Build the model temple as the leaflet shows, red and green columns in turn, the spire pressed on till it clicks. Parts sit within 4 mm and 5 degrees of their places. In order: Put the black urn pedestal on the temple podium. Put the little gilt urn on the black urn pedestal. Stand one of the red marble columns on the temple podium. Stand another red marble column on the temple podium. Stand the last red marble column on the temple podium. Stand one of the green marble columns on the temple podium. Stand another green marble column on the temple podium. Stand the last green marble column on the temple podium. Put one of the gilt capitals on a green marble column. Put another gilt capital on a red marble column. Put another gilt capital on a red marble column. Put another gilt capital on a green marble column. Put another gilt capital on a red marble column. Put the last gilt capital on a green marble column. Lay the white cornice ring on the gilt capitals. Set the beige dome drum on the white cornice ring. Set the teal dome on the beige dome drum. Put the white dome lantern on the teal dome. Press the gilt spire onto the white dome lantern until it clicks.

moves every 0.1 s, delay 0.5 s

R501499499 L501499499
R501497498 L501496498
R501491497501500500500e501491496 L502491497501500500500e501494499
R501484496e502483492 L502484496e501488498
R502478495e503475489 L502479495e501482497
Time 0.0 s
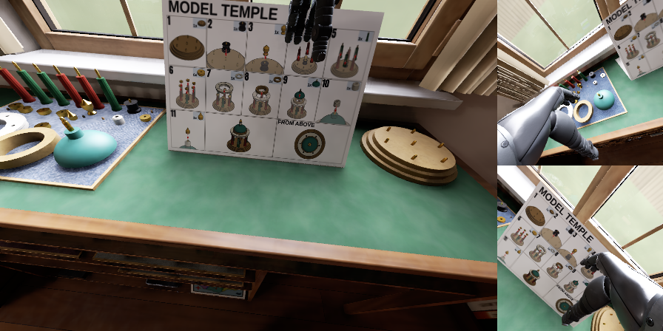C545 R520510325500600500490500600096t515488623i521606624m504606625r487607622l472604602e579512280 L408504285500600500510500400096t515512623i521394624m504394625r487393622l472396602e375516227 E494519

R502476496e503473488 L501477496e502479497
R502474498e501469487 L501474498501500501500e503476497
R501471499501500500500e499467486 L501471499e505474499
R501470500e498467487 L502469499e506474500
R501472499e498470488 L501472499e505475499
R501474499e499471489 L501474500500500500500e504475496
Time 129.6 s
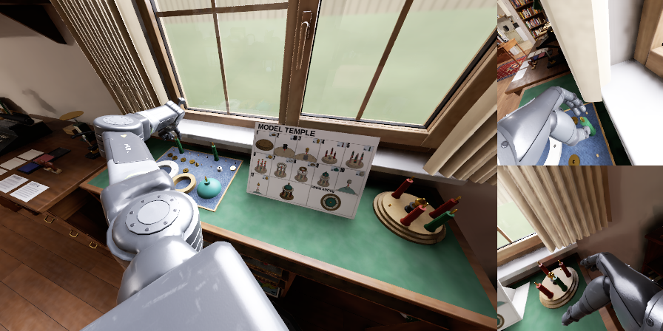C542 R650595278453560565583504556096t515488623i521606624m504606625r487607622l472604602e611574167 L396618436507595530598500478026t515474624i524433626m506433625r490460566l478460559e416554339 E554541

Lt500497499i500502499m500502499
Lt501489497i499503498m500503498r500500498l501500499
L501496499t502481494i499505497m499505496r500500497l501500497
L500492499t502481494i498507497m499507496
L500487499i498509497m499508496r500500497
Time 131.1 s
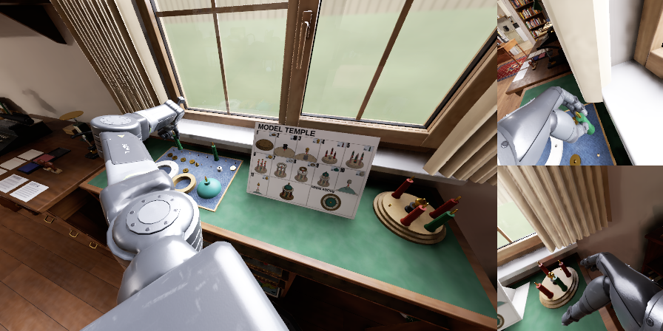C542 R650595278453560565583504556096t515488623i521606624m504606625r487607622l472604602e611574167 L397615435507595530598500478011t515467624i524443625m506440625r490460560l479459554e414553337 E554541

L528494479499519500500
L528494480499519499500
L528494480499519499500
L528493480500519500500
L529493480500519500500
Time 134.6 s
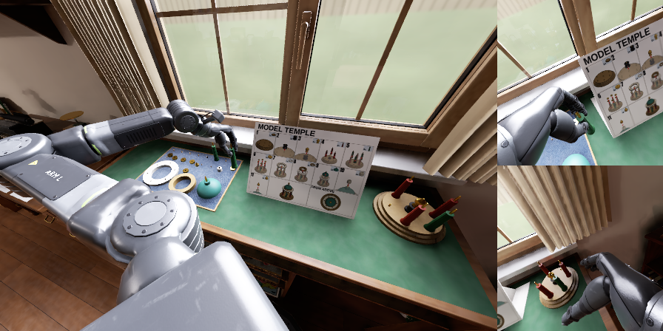C542 R650595279453560565583504556096t515488623i521606624m504606625r487607622l472604602e611574167 L480594373529595488458501409011t515467624i524443625m506440625r490458556l478458551e393548309 E554541

L537495485500520500500
L540495485501519500500
L546496483501512500500
L553496481500505500500
L557495480500502499500
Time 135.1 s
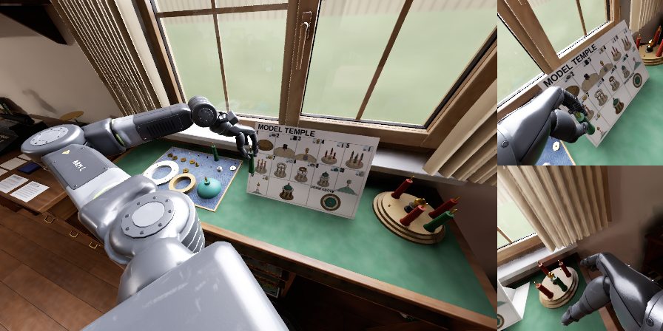C542 R650595279453560565583504556096t515488623i521606624m504606625r487607622l472604602e611574167 L498593364522595479428501430011t515467624i524443625m506440625r490458556l478458551e400550322 E554541

L558494480
L557494480501501499500
L557495480
L557495481501501500500e558501523
L557495480e559498519
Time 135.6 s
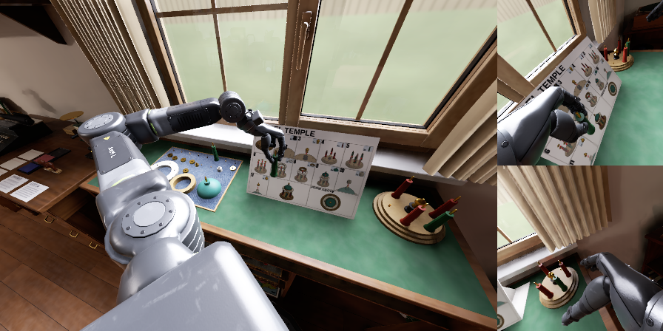C542 R650595279453560565583504556096t515488623i521606624m504606625r487607622l472604602e611574167 L520591356515595474413501451011t515467624i524443625m506440625r490458556l478458551e415552338 E554541

L557494480501501499500
L556495480500501499500
L556494480500502499500
L556496481
L556496481501501499500
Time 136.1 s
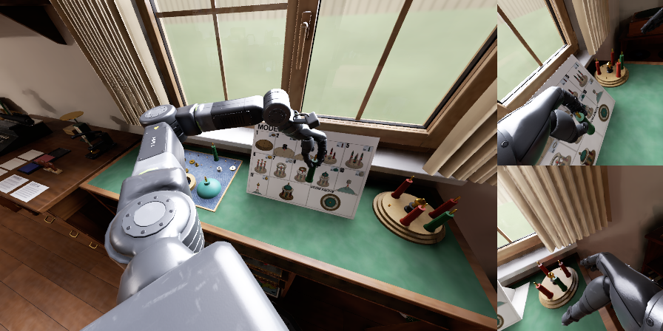C542 R650595279453560565583504556096t515488623i521606624m504606625r487607622l472604602e610574167 L549589346515596474412501453011t515467624i524443625m506440625r490458556l478458551e442554353 E554541

L557497482501501499500
L557497482501501499500e557496486
L556499483501501499500
L551505487501501499500
L545515493501501500500
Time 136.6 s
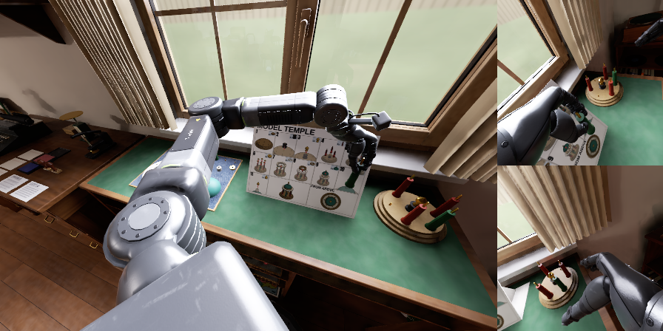C542 R650594278453560565583504556096t515488623i521606624m504606625r487607622l472604602e610573167 L578586336515595474410502456011t515467624i524443625m506440625r490458556l478458551e472553356 E554541

L533520501
L522522505
L513525510
L509527511
L506528512e506513495
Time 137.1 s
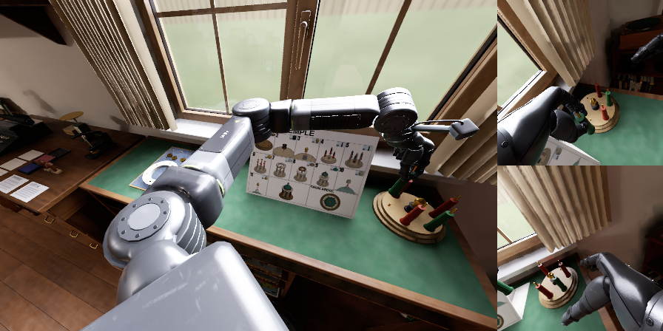C542 R650595278453560565583504556096t515488623i521606624m504606625r487607622l472604602e610574167 L607587328514596475410502458011t515467624i524443625m506440625r490458556l478458551e501552349 E554541

L504527512500500499500e502511497
L502524511
L501521509
L500512506
hold
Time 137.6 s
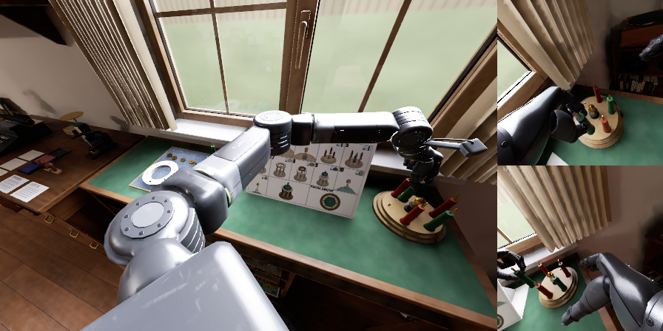C542 R650595278453560565583504556096t515488623i521606624m504606625r487607622l472604602e610574167 L619599330514596475409502458011t515467624i524443625m506440625r490458556l478458551e511559343 E554541

hold
hold
hold
hold
L498499501
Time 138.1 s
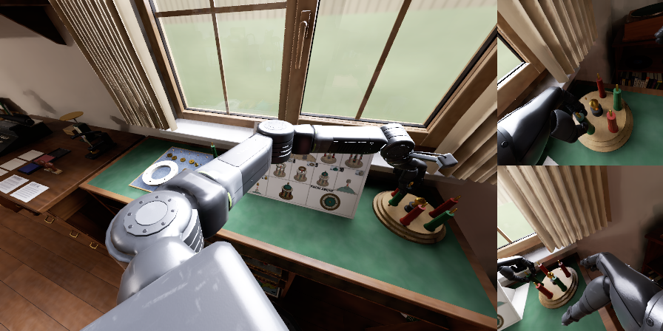C542 R650595278453560565583504556096t515488623i521606624m504606625r487607622l472604602e610574167 L621611335514596475409503458011t515467624i524443625m506440625r490458556l478458551e512564342 E554541

L497498501
hold
hold
L499499500
hold
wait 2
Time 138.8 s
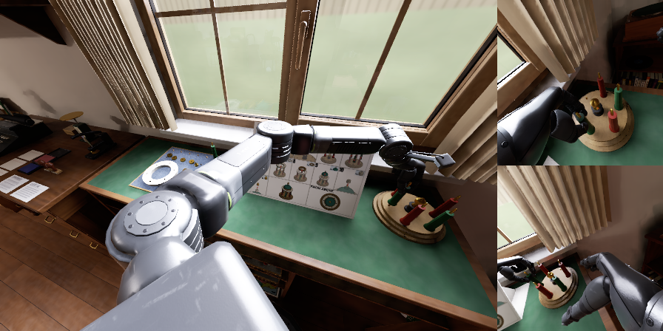C542 R650595278453560565583504556096t515488623i521606624m504606625r487607622l472604602e610574167 L620611335514596475409503458011t515467624i524443625m506440625r490458556l478458551e512564342 E554541

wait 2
L499500500
L499502501
L499505501
L498507501
L498509500501500500500
L499509500
L499505500
hold
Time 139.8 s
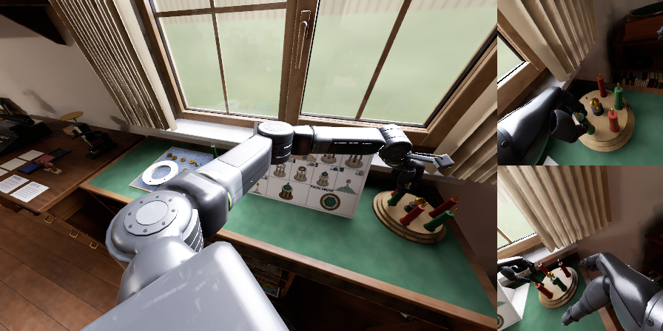C542 R650595278453560565583504556096t515488623i521606624m504606625r487607622l472604602e610574167 L621612335514596475409503458011t515467624i524443625m506440625r490458556l478458551e512564342 E554541

hold
hold
hold
hold
hold
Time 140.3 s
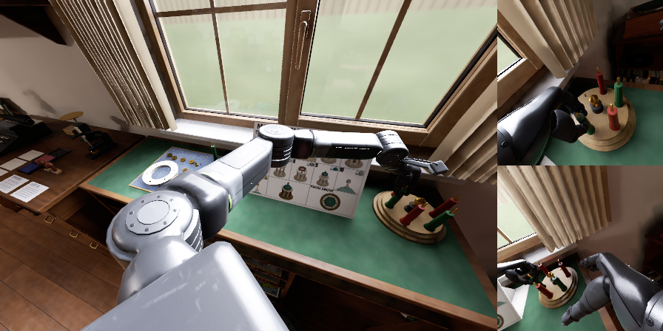C542 R650595278453560565583504556096t515488623i521606624m504606625r487607622l472604602e610574167 L621616336514596476409503458011t515467624i524443625m506440625r490458556l478458551e512567341 E554541

Lt501492498i499504499m500504498r500499500
Lt500501500i500501500m500501500r500500499
Li500499500m500499500r500501500
Lt500501500i500498500m500498500r500501500
Lt500501500i500497500m500497500
L499497500t500502500i500497500m500497500r500499500
L499488500t500507500i500491500m500493500r500501502l500501501
L499478500t500506500r500500504l501503503
L498474500t500504500r500501504l501502505
L498477499r500500503l500501503
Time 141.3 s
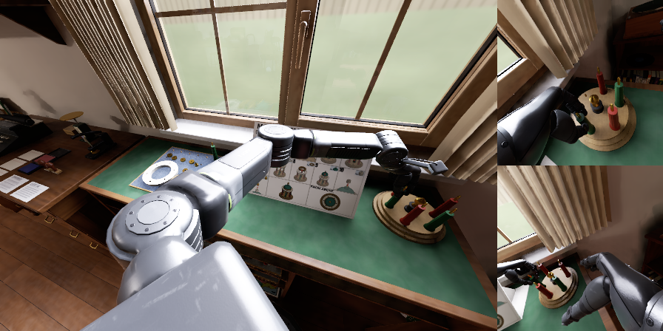C542 R650595278453560565583504556096t515488623i521606624m504606625r487607622l472604602e610574167 L620616336514596476409503458014t515469624i524441626m506439625r490459556l478458551e512567342 E554541

L499485499r500500506l500500502
Lr500500505l500500502
hold
Ll500500502
L498499500r500500501
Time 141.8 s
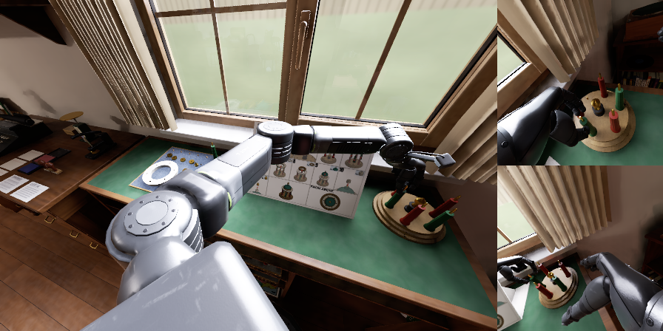C542 R650595278453560565583504556096t515488623i521606624m504606625r487607622l472604602e610574167 L620610336514596476409503458029t515475624i524432626m506431625r490459560l479461554e512564342 E554541

L497492500t501505500i500495500m500495500l501500502
L496480500
L490466499t500504500e493482506
L478458497501501500500e483477512
L462461495503502501500e469479518
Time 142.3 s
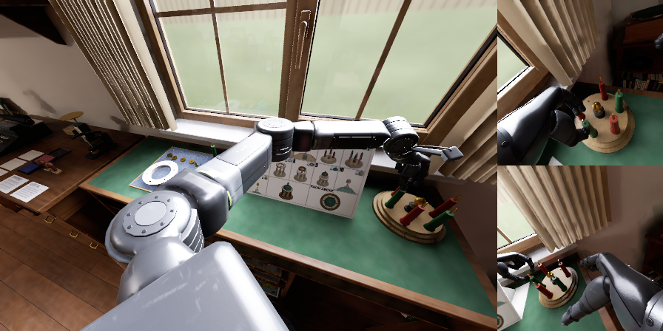C542 R650595278453560565583504556096t515488623i521606624m504606625r487607622l472604602e610574167 L621606336514596476409503458030t514476624i524431626m506431625r490460566l478461558e512562342 E554541

L449473493505503502500e460486520
L442487494506504502500e456491519
L439495497507504503500
L439500500507505503500
L439501505507505503500
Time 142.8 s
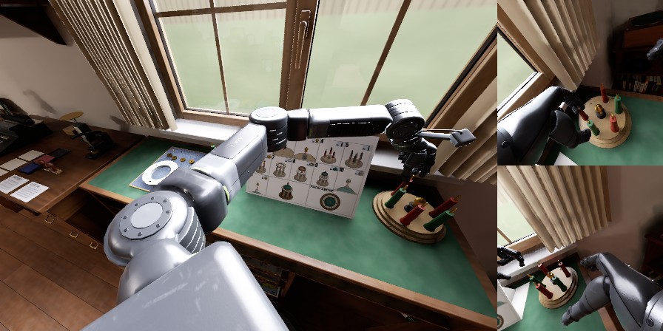C542 R650595278453560565583504556096t515488623i521606624m504606625r487607622l472604602e609574167 L615593335514596477409504459039t515480624i524426626m506426626r490460566l479461559e508556345 E554541

L439501509507505503500
L439502512507505504500
L441502514507505504500
L441503516507504503500
L442503518508504503500
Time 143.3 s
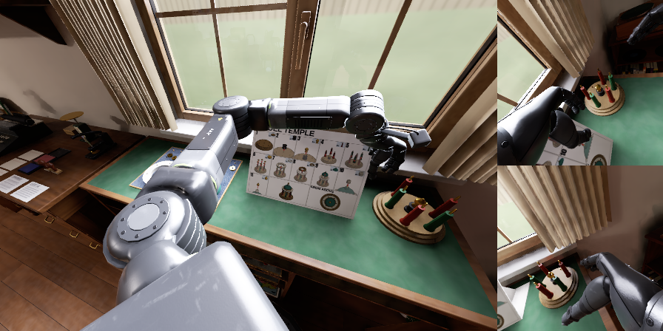C542 R650595278453560565583504556096t515488623i521606624m504606625r487607622l472604602e610574167 L586588334510599488406506465039t515480624i524426626m506426626r490460566l479461560e486552354 E554541

L442502519508505503500
L442502519507505504500
L443502518507504503500
L444502518507504503500
L444502519508505503500
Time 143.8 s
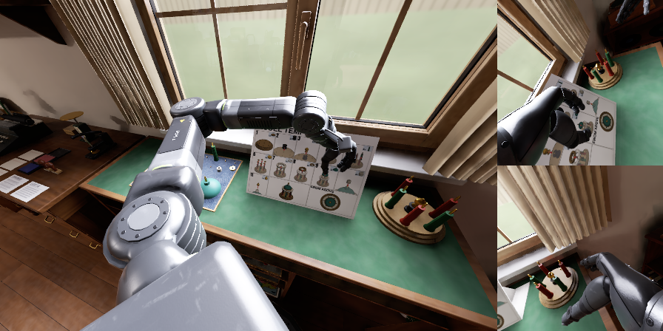C542 R650595279453560565583504556096t515488623i521606624m504606625r487607622l472604602e610574167 L557590341505600500404505473039t515480624i524426626m506426626r490460566l479461560e458552356 E554541

L444502519507505503500
L443502520507504503500e452503463
L444502522507504503500e457505461
L446504525508504503500e462507461
L449504526507502503500e471503465
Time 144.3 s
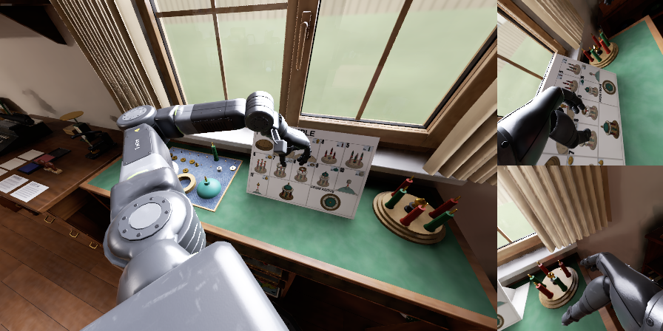C542 R650595279453560565583504556096t515488623i521606624m504606625r487607622l472604602e611574167 L528591352501599514402504481039t515480624i524426626m506426626r490460566l479461560e428553347 E554541

L456504525505497502500
L463504524503491502500
L470504523502484501500
L475503522501480501500
L477503522500479501500
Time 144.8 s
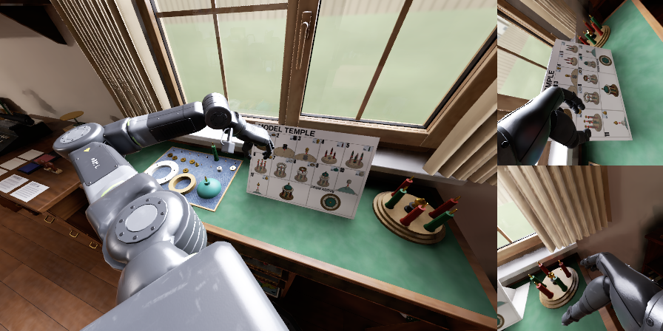C542 R650595279453560565583504556096t515488623i521606624m504606625r487607622l472604602e611574167 L500593364498596527401501489039t515480624i524426626m506426626r490460566l479461560e405554328 E554541

L478503522500480500500e497501496
L478504523500479500500e498502498
L478504524501479500500e501501501
L480504525500479501500
L481504525500479501500
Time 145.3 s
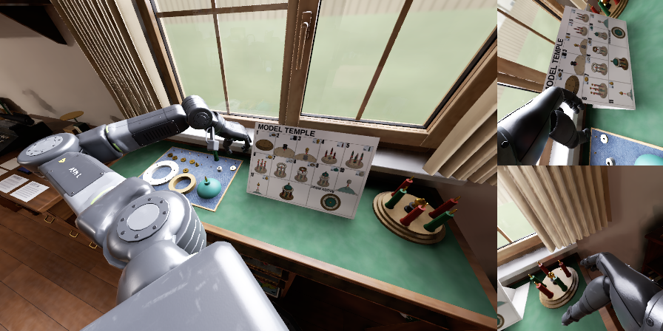C542 R650595279453560565583504556096t515488623i521606624m504606625r487607622l472604602e611574167 L482595376490595529406500466039t515480624i524426626m506426626r490460566l479461560e397554317 E554541

L482504526501479500500
L482505526501480500500
L482504527501480500500
L482505527500479501500
L482505527500479501500e511502515
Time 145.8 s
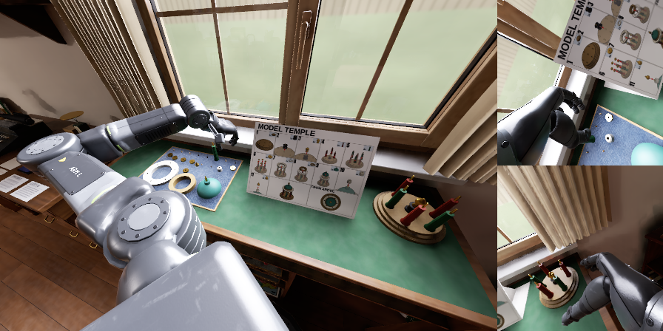C542 R650595279453560565583504556096t515488623i521606624m504606625r487607622l472604602e611574167 L471597388480595523424500435039t515480624i524426626m506426626r490460566l479461560e397553317 E554541

L482506527500479501500e512503516
L483508526501479500500e513502516
L483513526501484500500e512499514
L481522527500491501500e510502512
L484525522e507502508
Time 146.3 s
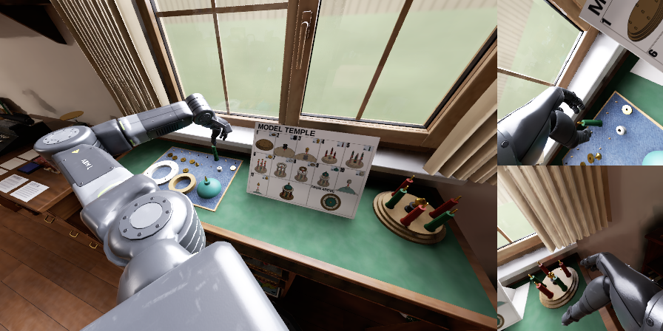C542 R650595279453560565583504556096t515488623i521606624m504606625r487607622l472604602e611574167 L461600402473595514453500412039t515480624i524426626m506426626r490460566l479461560e401552323 E554541

L491525513
L496520504501500500500
hold
hold
hold
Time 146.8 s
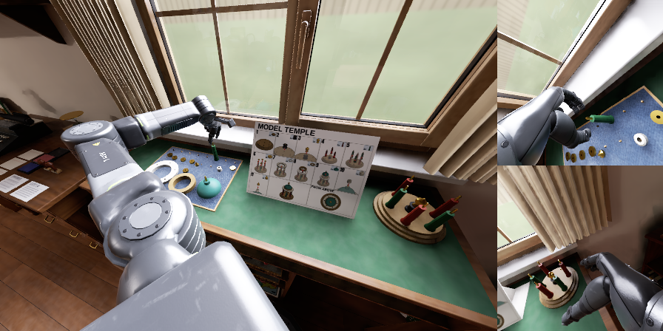C542 R650595279453560565583504556096t515488623i521606624m504606625r487607622l472604602e611574167 L451608416470595506478499402039t515480624i524426626m506426626r490460566l479461560e407554330 E554541

L500499499
hold
hold
hold
hold
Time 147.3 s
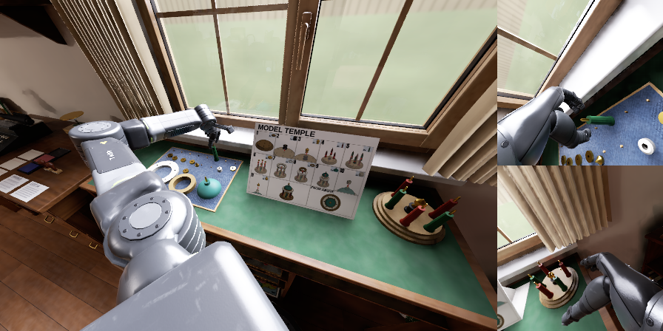C542 R650596279453560565583504556096t515488623i521606624m504606625r487607622l472604602e611574167 L450615418470595507478500402039t515480624i524426626m506426626r490460566l479461560e409554332 E554541

hold
hold
L502498498
hold
L502498498
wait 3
L500508499t500495500i500506500m500505500
L500516499t500494500
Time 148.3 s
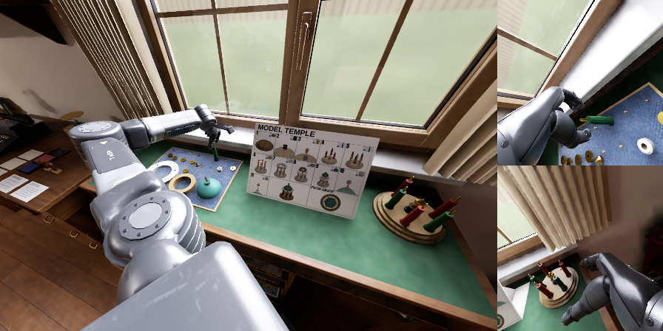C542 R650595279453560565583504556096t515488623i521606624m504606625r487607622l472604602e611574167 L450615418470595507478500402039t515480624i524426626m506426626r490460566l479461560e409554332 E554541

L500518499i500506500m500505500
L500514499t500496500i500506500m500506500
L500508499t500496500i500506500m500505500
Lt500496500i500506500m500506500
Lt500496500i500507500m500506500
Lt500496500i500506500m500506500
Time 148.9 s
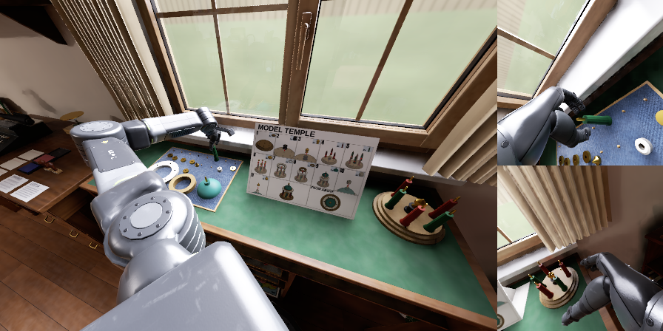C542 R650595279453560565583504556096t515488623i521606624m504606625r487607622l472604602e611574167 L450619418470595506478500402032t515477624i524430626m506430626r490460566l479461560e409554332 E554541

Lt500496500i500507500m500506500
Lt500501500i500504500m500506500
Lt500495499i499504499m500502499
Lt501488496i498505497m500504497r500500497l500500498
Lt502480494i498507497m500505496
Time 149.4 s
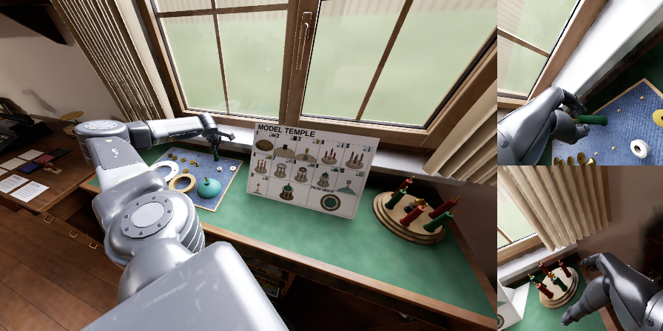C542 R650595279453560565583504556096t515488623i521606624m504606625r487607622l472604602e611574167 L450623418470595507478500402018t515471624i524439626m506438626r490460566l479461560e410554333 E554541

L500498499i498508497m500507496r500500497l501500497
L500495499i498509496m499508496r500500497l501499497
L500492499i498510496m499509496r500500497
L500488499r500500497l500500498
L500485499r500500497l500500498
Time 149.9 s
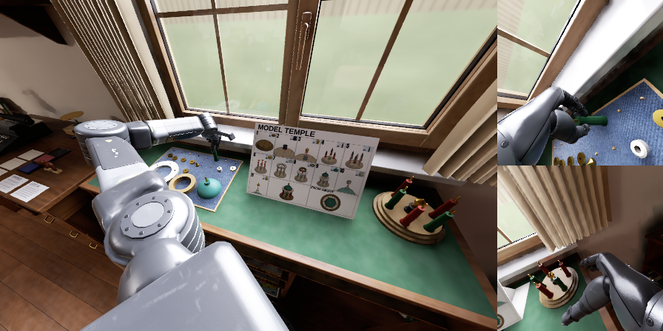C542 R650596279453560565583504556096t515488623i521606624m504606625r487607622l472604602e611574167 L450623418470595507478500402012t515470625i524444626m506442626r490460566l479461559e410554333 E554541

L500485499
L501486498i498509497r500499497l500499498
L505482494
L509477487500501500500
L515475477500505500500r500499498l500499499
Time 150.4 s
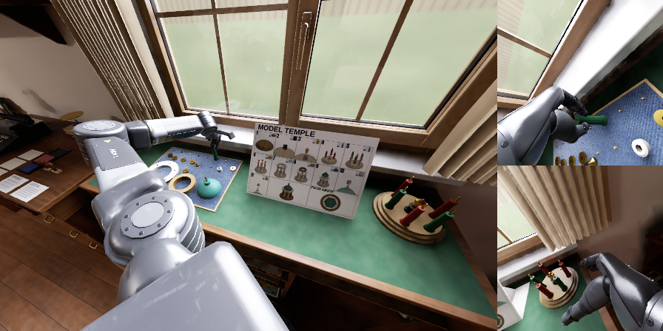C542 R650595279453560565583504556096t515488623i521606624m504606625r487607622l472604602e611574167 L450621418470595507478500402011t515468624i524444625m506442625r490460561l479460555e409554333 E554541

L518478469500509500500
L519483467500514500500
L519487469500518500500r499498499l500500499e486502483
L518489470500521500500e486503482
L518490471499521500500
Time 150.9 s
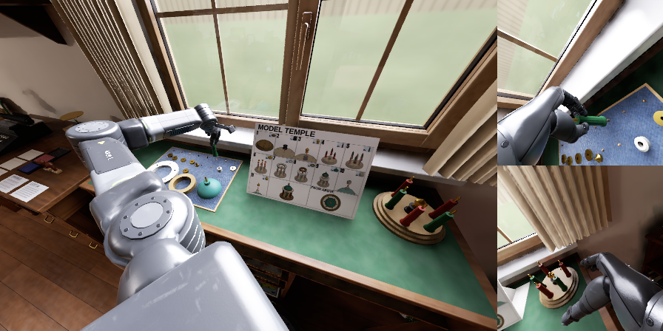C542 R650596279453560565583504556096t515488623i521606624m504606625r487607622l472604602e611574167 L452613415470595507478500403011t515468624i524444626m506442625r490459557l479459552e408553331 E554541

L518490471499521500500
L518490471499521500500
L518490471500521500500
L519490471500520500500
L520491472500520500500e496502492
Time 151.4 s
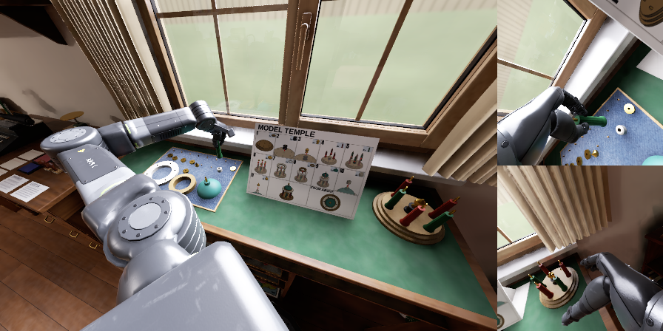C542 R651596279453560565583504556096t515488623i521606624m504606625r487607622l472604602e611574168 L461605401473595515454501411011t515468624i524444626m506442625r490457556l478458551e401554323 E554541

L520491474499520500500e496503494
L522491474499521499500e499503497
L523490476500521499500
L523492477500520500500
L522492479500519500500
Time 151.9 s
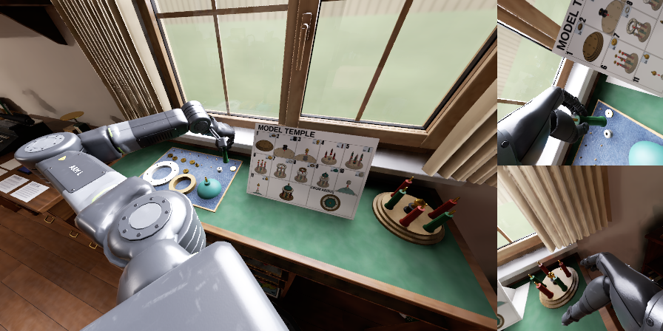C542 R651596279453560565583504556096t515488623i521606624m504606625r487607622l472604602e611574168 L470601387479595524425500434011t515468624i524444626m506442625r490457556l478459551e397553317 E554541

L519493483499515500500
L513495489499510500500
L507497494500505500500
hold
hold
